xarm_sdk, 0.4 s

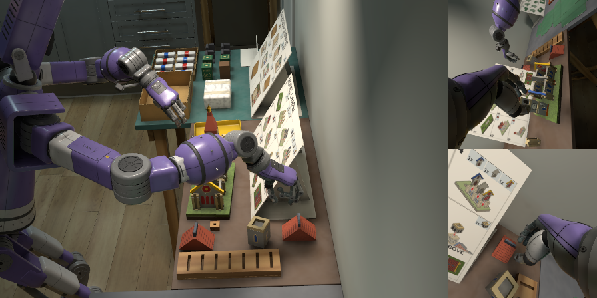R 580 -521 143, 1 -1 -100, 85 -53 1, 26, tips 15 26 124, 23 67 126, 6 67 125, -10 40 66. L 469 -103 221, 37 -9 -93, -11 98 -14, 27, tips 15 -25 124, 24 -66 125, 6 -67 125, -10 -41 66. Base. Camera -103 -1550 1166, 37 74 -57, 87 -49 -7
right.set_servo_cartesian([580.3, -521.3, 143.5, 179.6, 0.1, 58.0])
right.set_gripper_position(231)
right.move_thumb(15.0, 26.1, 124.3)
right.move_index(23.3, 67.0, 125.8)
right.move_middle(6.4, 67.2, 125.1)
right.move_ring(-9.8, 40.2, 66.1)
left.set_servo_cartesian([469.0, -103.4, 221.2, -171.7, 20.6, -170.7])
left.set_gripper_position(236)
left.move_thumb(15.2, -25.2, 124.1)
left.move_index(23.8, -66.2, 125.1)
left.move_middle(5.8, -67.4, 124.9)
left.move_ring(-9.6, -40.5, 65.9)
base.move(0.0, 0.0, 0.0)

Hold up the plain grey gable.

right.set_servo_cartesian([492.8, -487.7, 175.5, 179.7, 0.0, 62.3])
right.set_gripper_position(227)
right.move_thumb(15.2, 25.9, 124.3)
right.move_middle(6.5, 67.0, 125.8)
right.move_ring(-9.8, 40.3, 66.1)
left.set_servo_cartesian([445.6, -163.0, 198.1, -172.6, 29.4, -187.6])
left.set_gripper_position(239)
left.move_thumb(15.2, -25.8, 124.4)
left.move_index(23.8, -68.2, 125.0)
left.move_middle(5.8, -68.1, 125.4)
left.move_ring(-9.5, -40.5, 66.5)
